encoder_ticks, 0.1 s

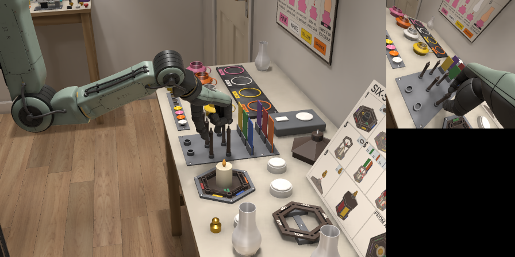R joints 25 -3 114 23 -78 -34, 528 -103 942, 7 1 -100, 98 19 7, 11, tips 20 35 149, 21 77 150, 8 52 89, -13 48 79. Torso joints 767. Base. Camera 20 -1108 1556, 36 80 -47, 90 -43 -3
2332,2017,3349,2309,1165,1659,11,20,35,149,21,77,150,8,52,89,-13,48,79,767,0,0,2048

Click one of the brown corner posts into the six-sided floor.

2332,2016,3349,2309,1166,1660,8,20,39,149,21,74,150,8,53,89,-13,48,79,767,0,0,2048
